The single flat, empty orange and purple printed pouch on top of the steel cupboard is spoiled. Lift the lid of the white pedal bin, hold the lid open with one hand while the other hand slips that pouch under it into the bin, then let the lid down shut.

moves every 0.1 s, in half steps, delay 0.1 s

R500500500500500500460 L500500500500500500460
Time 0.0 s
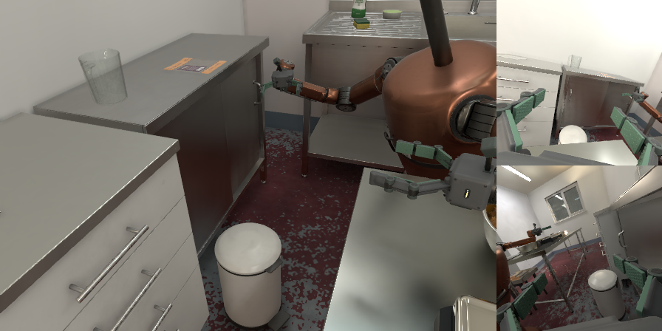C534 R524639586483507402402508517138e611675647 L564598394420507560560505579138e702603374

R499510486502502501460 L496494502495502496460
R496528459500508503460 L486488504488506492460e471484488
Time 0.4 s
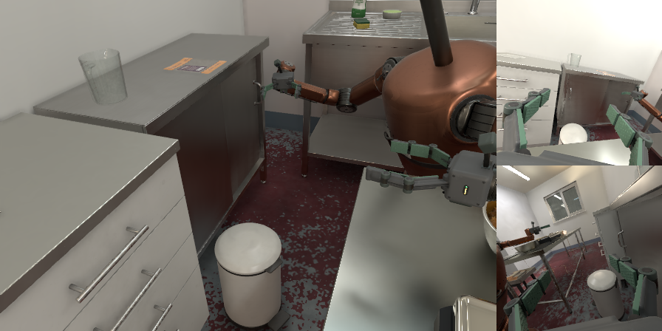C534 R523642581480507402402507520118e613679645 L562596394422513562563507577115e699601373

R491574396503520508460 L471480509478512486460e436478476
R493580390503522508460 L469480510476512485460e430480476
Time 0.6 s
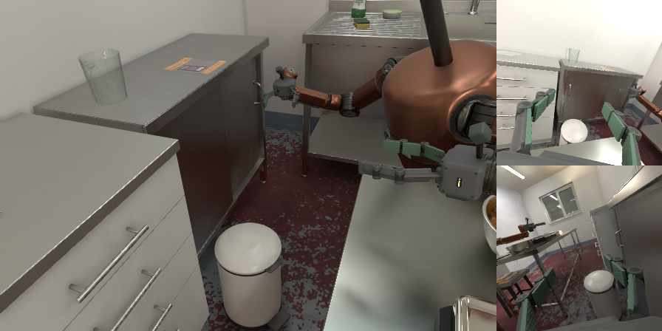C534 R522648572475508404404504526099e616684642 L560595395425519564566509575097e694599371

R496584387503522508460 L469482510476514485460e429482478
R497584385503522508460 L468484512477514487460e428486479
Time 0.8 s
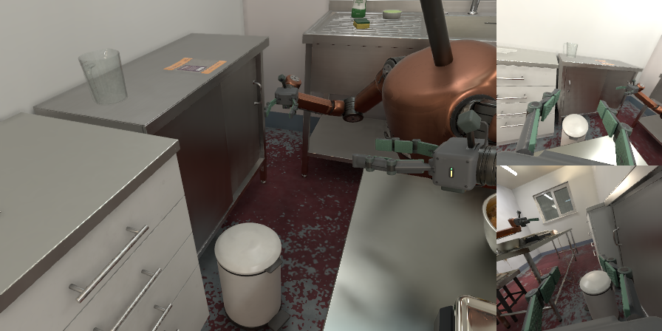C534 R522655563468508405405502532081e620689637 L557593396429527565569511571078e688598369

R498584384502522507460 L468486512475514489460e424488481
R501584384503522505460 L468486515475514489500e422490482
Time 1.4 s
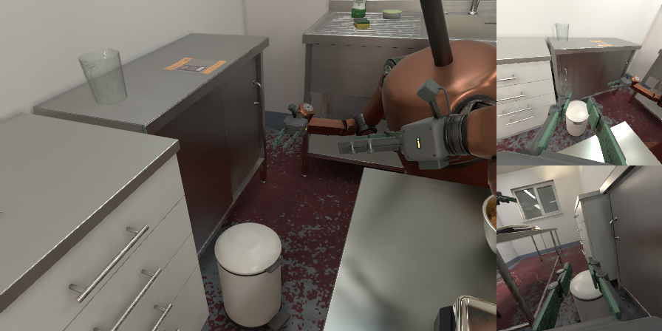C534 R522677535451508413413497549027e631702620 L549591399441547565579518559038e668595365

R513584386502522501500 L460498524474514493500
R514586387502522501500e552538405 L461502527474514493500
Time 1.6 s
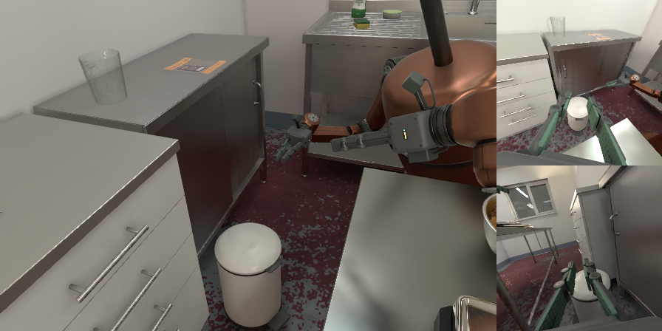C534 R522683525445508417416496554009e635705613 L546590401444553564582520554038e661593365

R515588386503522500500e553534397 L458508530474514493500
R517586387501522498500 L455514533474514496500
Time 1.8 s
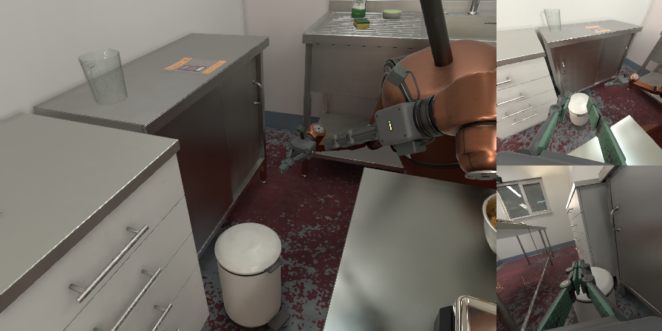C534 R524691516440508420420496560000e639709604 L542591403448559562584522549038e655590365

R520586387501522498500 L453522538476516497500
R521586388500522497500 L449532543476516500500
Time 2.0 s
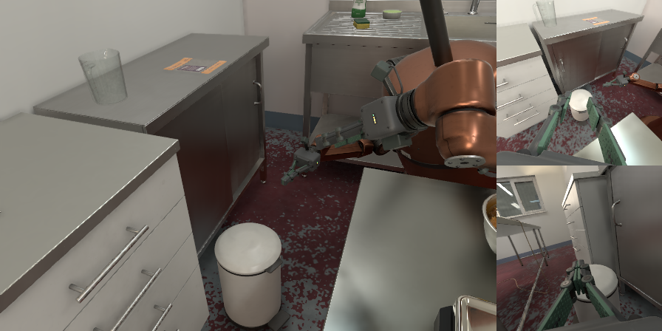C534 R525698507435508424424496565000e643710596 L538592406452564560586525544038e649588366

R524588388500522497500 L448540547477514501500
R526588389500522497500 L451548550480512504500
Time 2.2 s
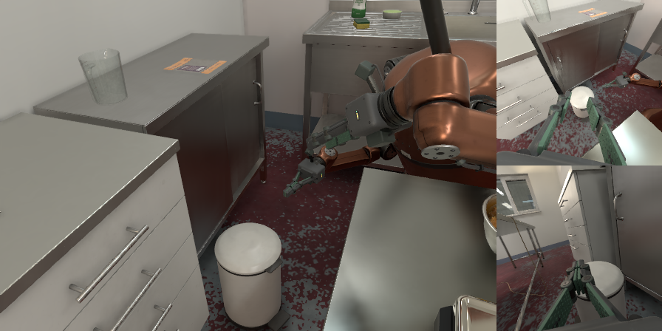C534 R527705497431509429428497569000e647711587 L534596410454568558588527538038e644587367

R528586389500522497500 L455552548483510507500
R531586389498520496500 L460554545488508508500
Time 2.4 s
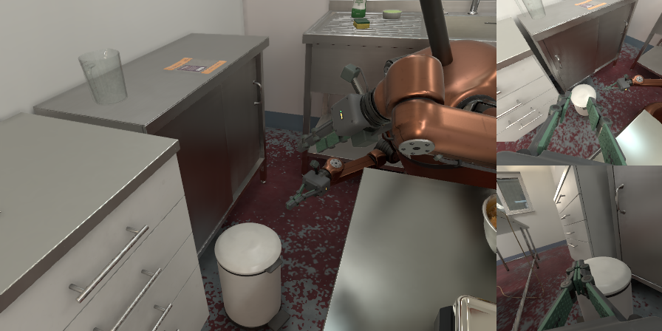C534 R529712488426509433433497574000e649712582 L530600414455570556589530534038e640586368

R532586395498520496500 L466552542491506508500
R531584402498520496500 L471552539493504508500
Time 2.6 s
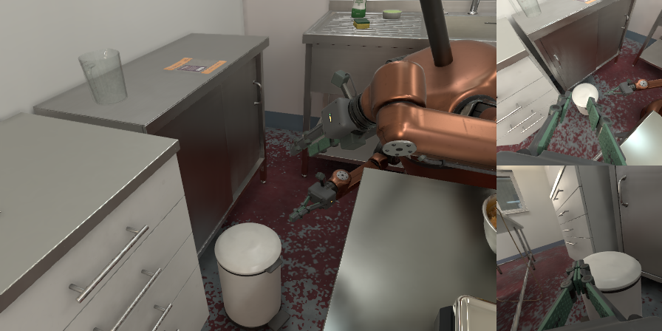C534 R531719479423509437437499578000e644712581 L527604418455571554589533531038e638586369

R530576412498518496500 L475546534495502509500
R529564422495516496500 L479544530498500509500
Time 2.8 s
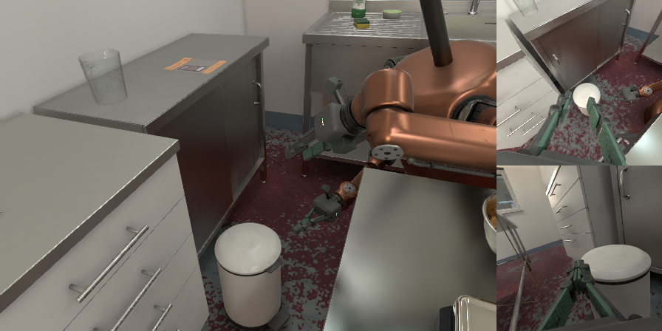C534 R534726471419510442441500581000e640712578 L524609421454571554589536530038e637586369

R522546442497512497500 L486532522499500507500
R513528467
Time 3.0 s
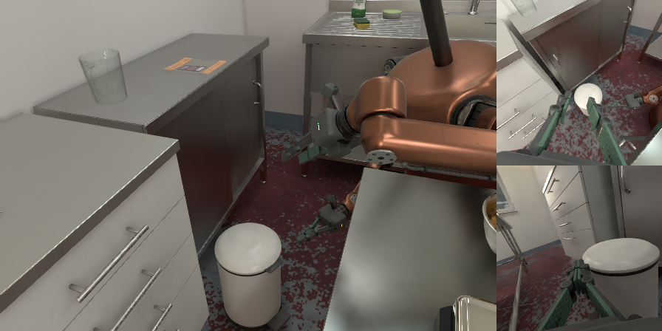C534 R536731465417509445445501583000e638712574 L523612423452570553588538529038e637586369

L498508506
hold
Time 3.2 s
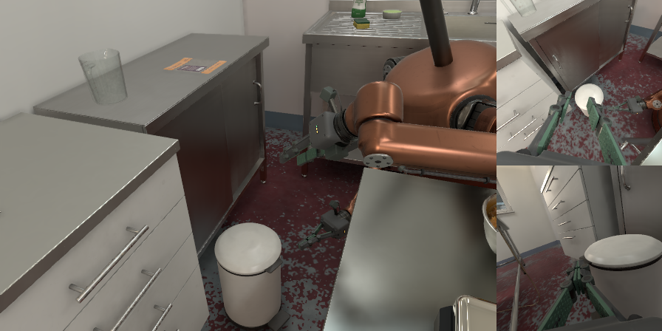C534 R536732464416509446446502584000e637712572 L522613423452569553587539529038e637586369

hold
hold
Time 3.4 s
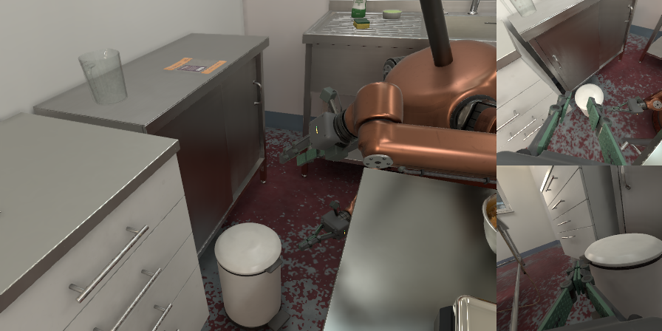C534 R536732463416510446446502584000e638712572 L522613423452569553587538529038e637586369

hold
R500498500e484500510
Re463498521
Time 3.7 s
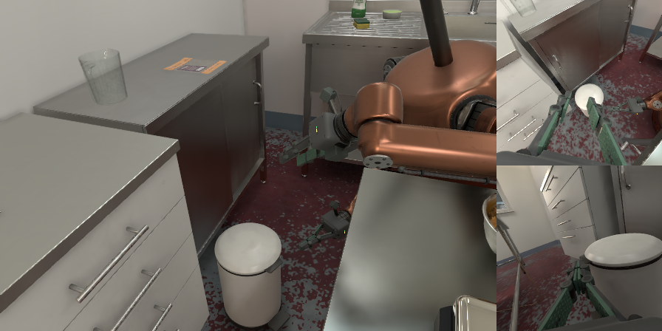C534 R536732463416510446446502584000e637712572 L522613423452569553587538529038e637586369

Re445498529
Re434494533
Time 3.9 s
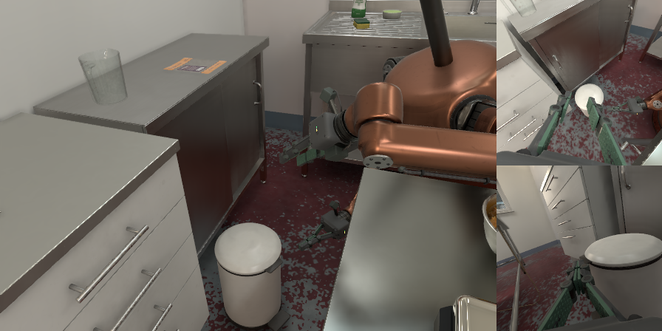C534 R536732463416510446446502584000e633711574 L522613423451569553587539529038e638586369

Re430492531
R498516496501504496500e447492509 L499500504497502503500
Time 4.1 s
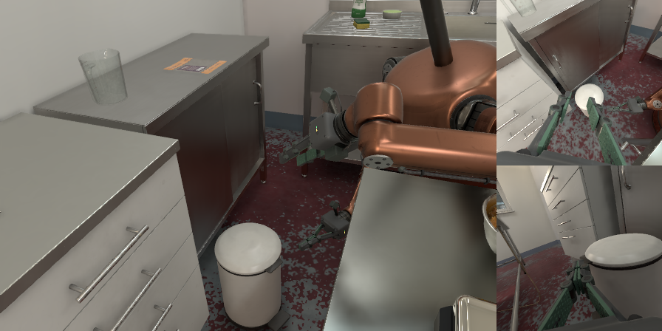C534 R536732463416510446446502584000e627711577 L522613423451569553587538529038e638586369

R498538487504510490500e478496473 L498504509492504506500
R493564475508518485500 L495510517486506509500
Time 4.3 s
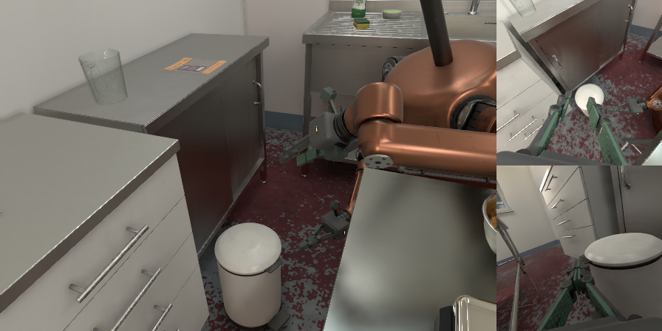C534 R536735463416512448447502585000e624710577 L522613424451569553587540528038e637586369

R484578464507524483500 L493514523481506513500
R466574462507522483500 L491520529478510516500
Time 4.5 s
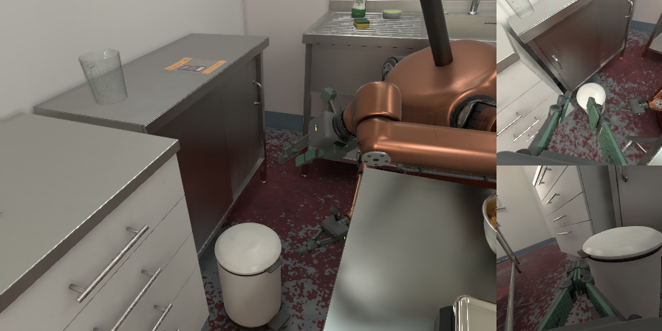C534 R535741460413516453453503588000e625710569 L522614426450570550586544525038e637586369

R448556465505516486500 L487528533474512517500
R434534472504510490500 L484536536470514519500
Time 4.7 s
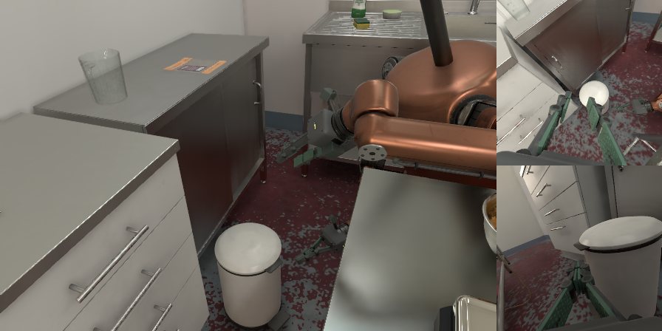C534 R531746457411521458458503591000e623709561 L521617428448571547585550519038e636586369

R430516476 L481542542467516519500
R438506480 L479550545467518519500
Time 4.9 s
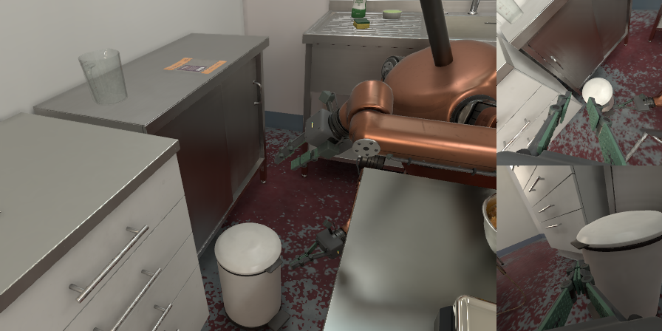C534 R525748455411522460460503592000e619707556 L519620431446572543582556510038e634585370

R446500482 L476556545469518518500
R462492488 L472566547469520518500
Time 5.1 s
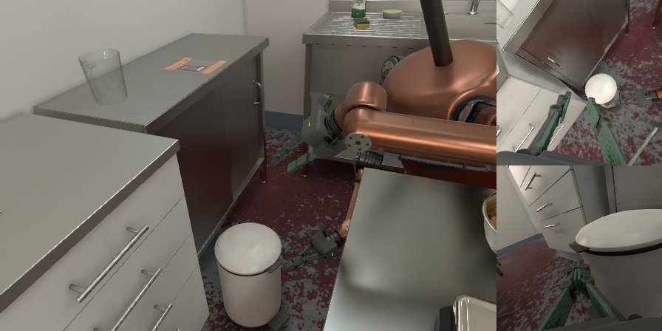C534 R521748453411523461460503592000e615705554 L517625435444573539580560501038e632584371

R480478493 L471574549470520516500
R490458499 L468582552470522516500
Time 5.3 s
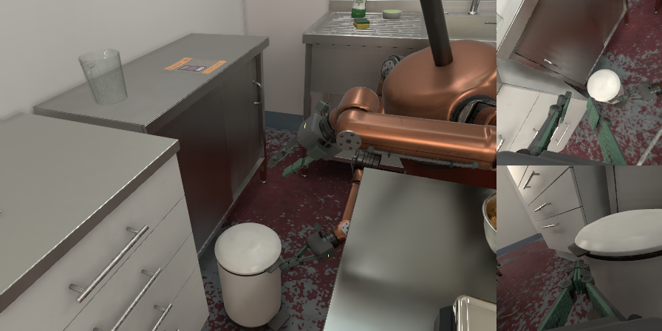C534 R518747453411523461460503592000e613704553 L514631439443574535577564491038e628584372

R493438505 L465590552473522516500
R489418512 L464596551474522517500
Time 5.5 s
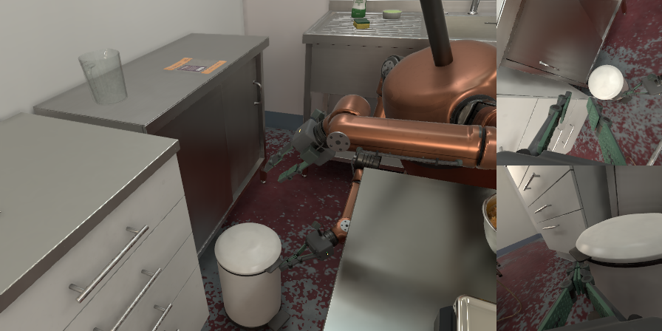C534 R518743453411524460460503592000e615705553 L511638443442574533573566480038e623583374

R483400520500500500500 L464598551478522516500
R478388526 L463602548481522515500
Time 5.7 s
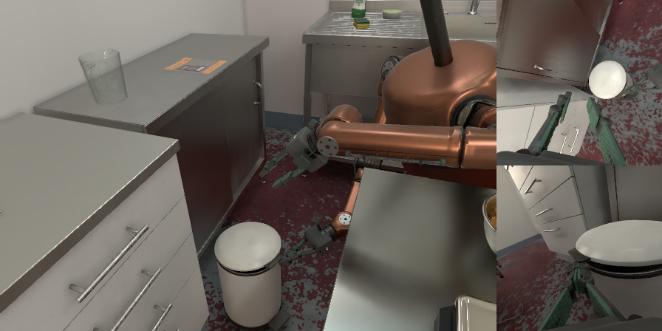C534 R517736454411524460460504592000e618706554 L508646447440574531568567472038e618583377

R475380531498498499500 L463602545482520514500
R473378537 L464600541485520514500
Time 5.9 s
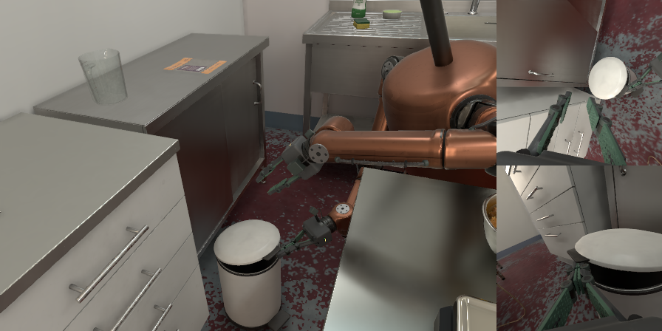C534 R515726456412525460460504591000e621707555 L505655451439573532564568464038e612584380

R470380540 L467596538489518512500
R466386545500500500500 L470588535492516512500e439510539
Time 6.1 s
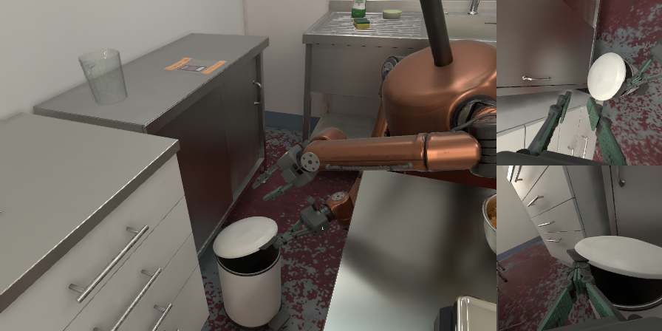C534 R512716459412525459459505591000e622707556 L502663454439572532559569458038e607585383

R461392548 L472582529494514510500
R456402550500500500500 L476570524495512509500
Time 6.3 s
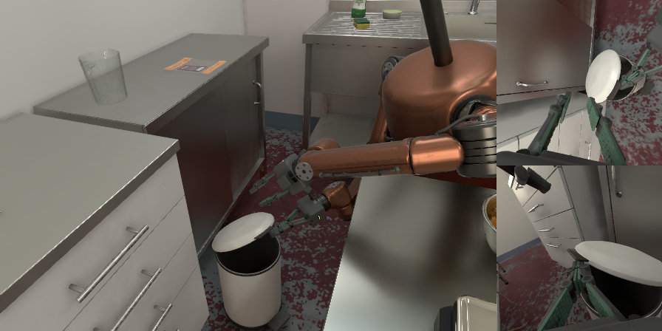C534 R509707463412525459459505591000e620707557 L499670457438571534555570454038e602586386

R456416550 L480558520496510507500
R459432547500500500500 L480548517
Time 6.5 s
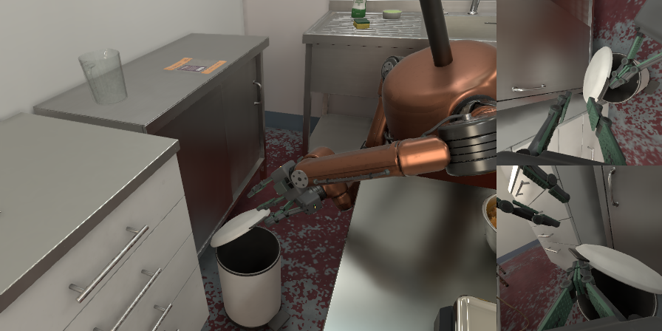C534 R505700467413525459459505591000e617707559 L498675459438570535552570452038e599588388

R463444539 L480536517
R472460529500500500500 L477530514
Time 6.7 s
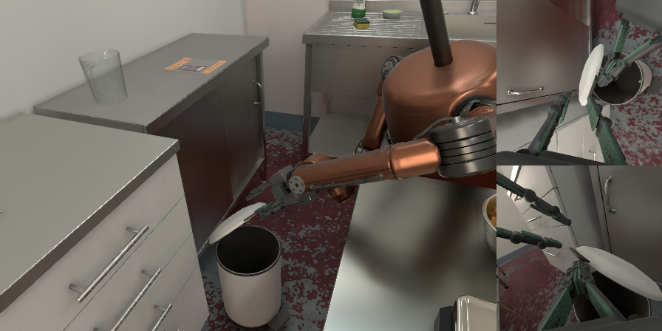C534 R502695471413526459458505591000e613706561 L496679460437569535551571451038e596589390

L477528514
R493490508 L475526513
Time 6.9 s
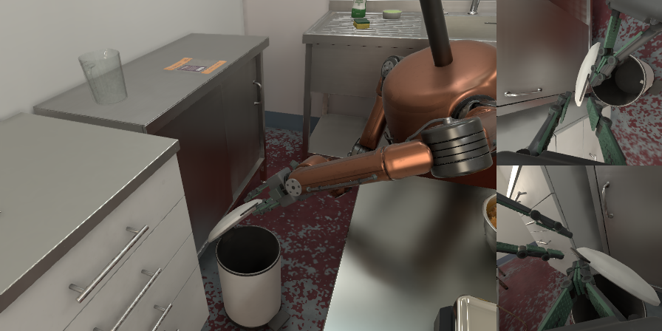C534 R500693472413526458458505591000e611706563 L494681461437570535551571451038e594591391

L477524514
L479520511e481524513
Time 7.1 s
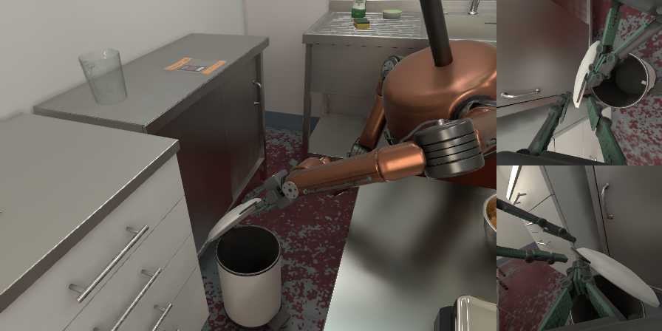C534 R500692473413526459458505591000e611706563 L492683462437570535551571451038e592592393

L484518510e488528505
L488512505e490528502
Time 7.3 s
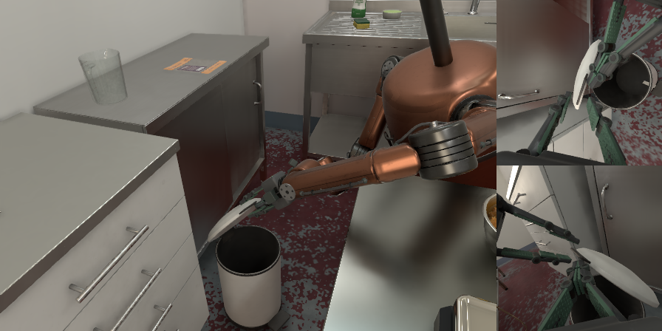C534 R500692473413526459458505591000e611706563 L490685463437570535551571451038e590594394

Le494518500
L496502502
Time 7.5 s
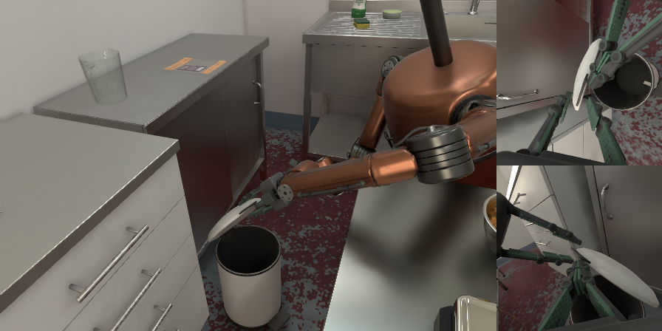C534 R500693473413526459459505591000e611706563 L489686463437570535551571451038e590596394

hold
hold
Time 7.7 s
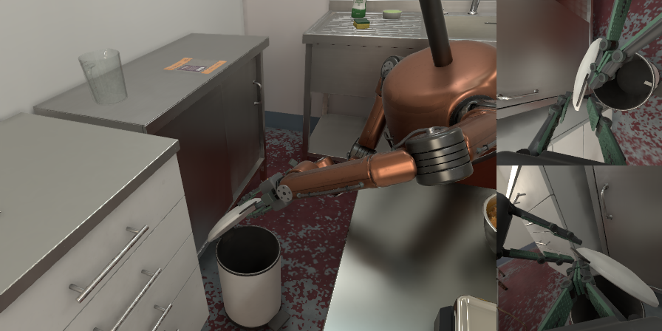C534 R500693473413526459459505591000e611706563 L489686464437569535551571451038e590597394

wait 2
L502498501500500500461
hold
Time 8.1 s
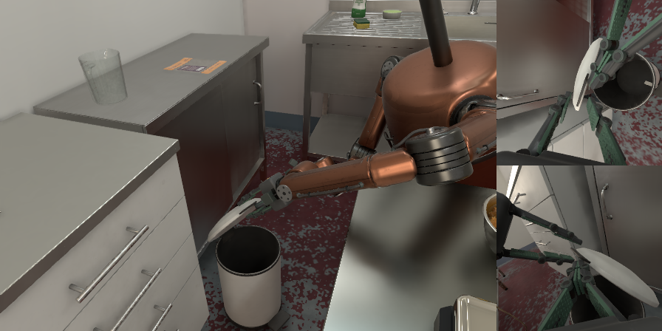C534 R500692473413526459459505591000e611706563 L489686464437569535551571451038e590597394

hold
hold
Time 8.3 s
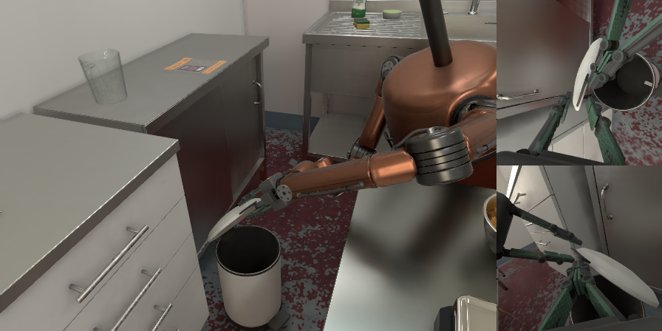C534 R500692473413526459459505591000e611706563 L489686464437569535551571451028e590597394

hold
hold
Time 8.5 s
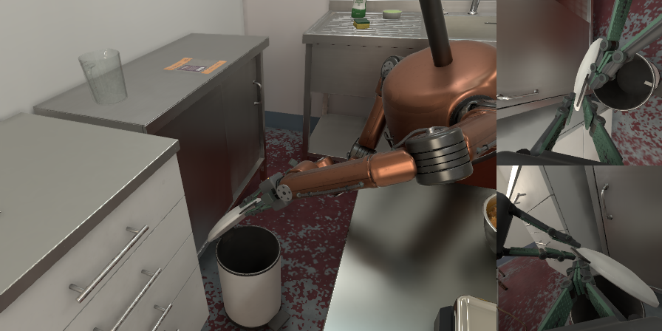C534 R500692473413526459459505591000e611706563 L489686464437569535551571451011e590597394

hold
hold
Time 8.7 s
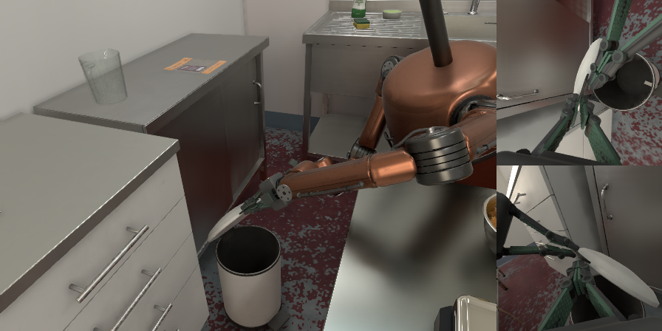C534 R500692473413526459459505591000e611706563 L489686464437570535551571451006e590596394

hold
hold
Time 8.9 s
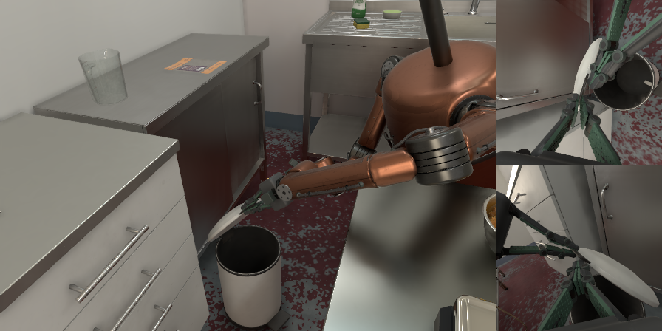C534 R500693473413526459458505591000e611706563 L489686464438570535551570450006e590596394

hold
hold
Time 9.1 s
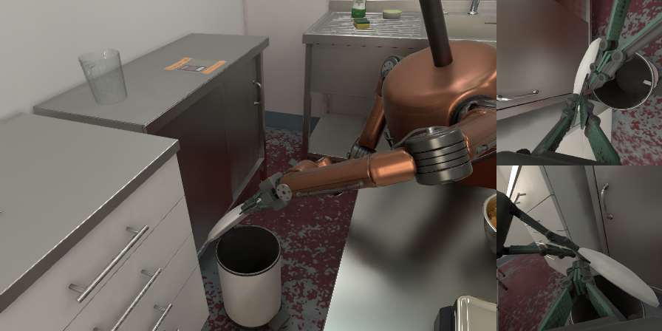C534 R500693473413526459458505591000e611706563 L489686464438570535551570449005e590596394

hold
hold
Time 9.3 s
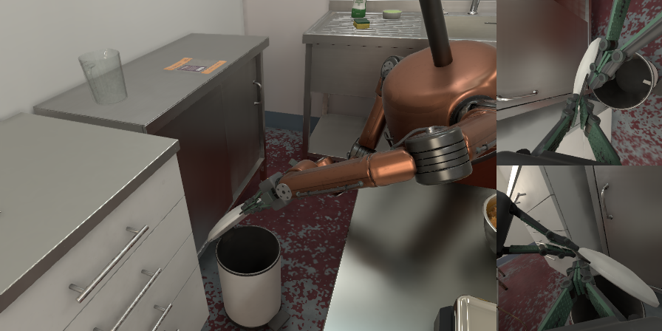C534 R500693473413526459458505591000e611706563 L489686464438571534551569449005e589596394

R503496503 L500498500
R519494509501504498500
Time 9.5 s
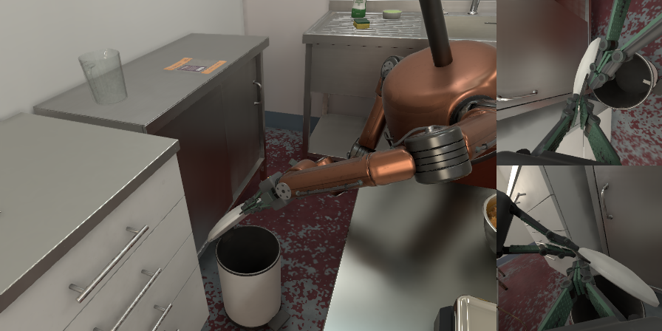C534 R500693473413526459459505591000e611706563 L489686464438571534551569449005e589596394

R537486519502510494500
R548468537505516491500
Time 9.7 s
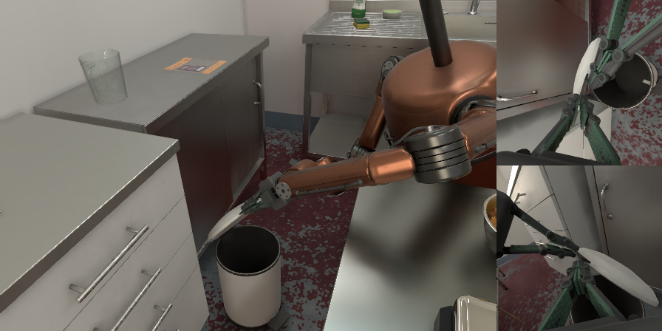C534 R501692474412526460460505591000e612707562 L489686464438571534551569449005e589596394

R543450554505522488500e531500474
R520430574506526487500e511494467
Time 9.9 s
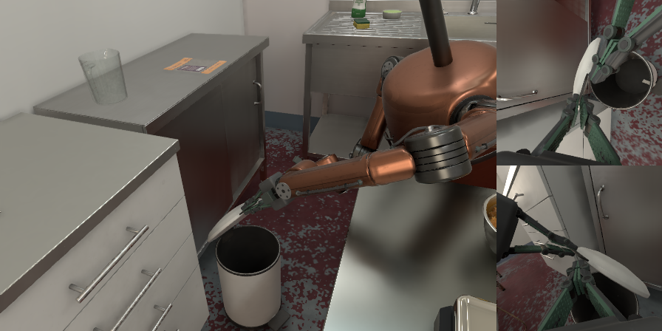C534 R505689476411529464464505593000e615707561 L490687464438571534551569449005e589596394

R496418587506528484500e486484458 L499496502
R470410591506526484500e457476455
